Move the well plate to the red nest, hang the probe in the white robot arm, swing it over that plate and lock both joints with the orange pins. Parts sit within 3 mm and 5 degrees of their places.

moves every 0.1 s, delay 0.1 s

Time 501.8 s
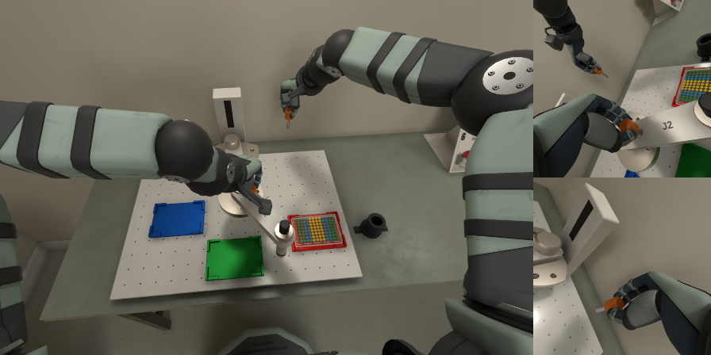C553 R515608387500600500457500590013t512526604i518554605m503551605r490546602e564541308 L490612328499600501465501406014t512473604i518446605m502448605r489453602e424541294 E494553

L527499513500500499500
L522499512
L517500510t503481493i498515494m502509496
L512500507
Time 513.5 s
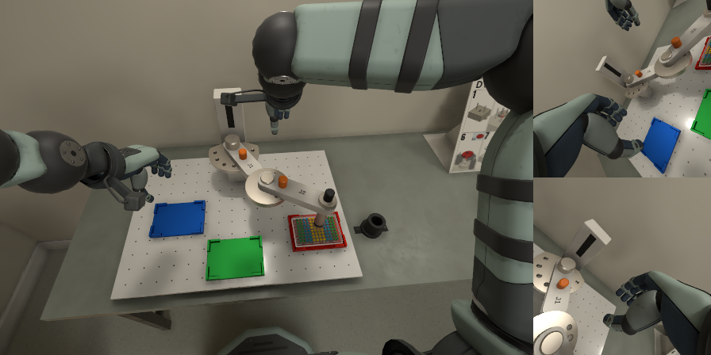C553 R504591357500600501509499600034t512516604i517562605m503563605r490563603e555524297 L448597321499600501474501403045t513489604i518432605m504432605r489432603e386544263 E494553

R503500499
hold
hold
R501499499
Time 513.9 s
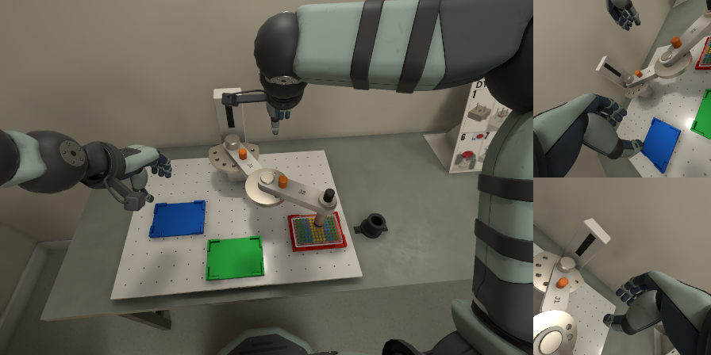C553 R505592357500600501509499600034t512516604i517562605m503563605r490563603e556524297 L448597321499600501474501403045t513489604i518432605m504432605r489432603e386544262 E494553

hold
hold
hold
hold
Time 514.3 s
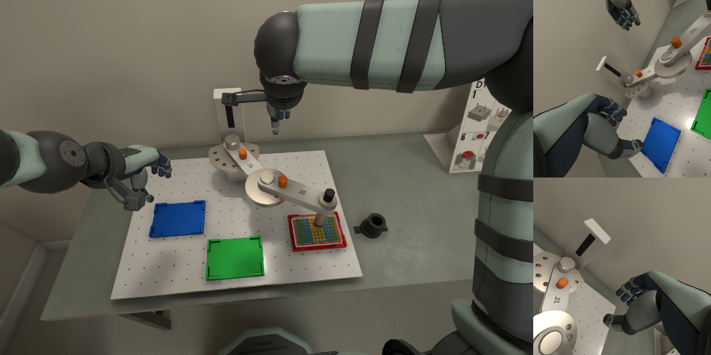C553 R505591357500600501509499600034t512516604i517562605m503563605r490563603e556524297 L448597321499600501474501403045t513489604i518432605m504432605r489432603e386544263 E494553

hold
hold
hold
hold
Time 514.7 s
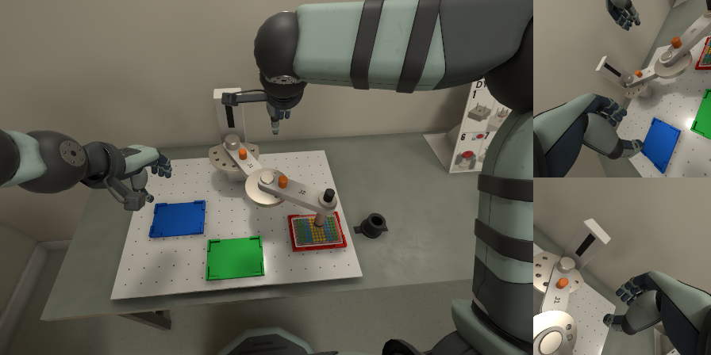C553 R505591357500600501509499600034t512516604i517562605m503563605r490563603e556524297 L448597321499600501474501403045t513489604i518432605m504432605r489432603e386544262 E494553

done
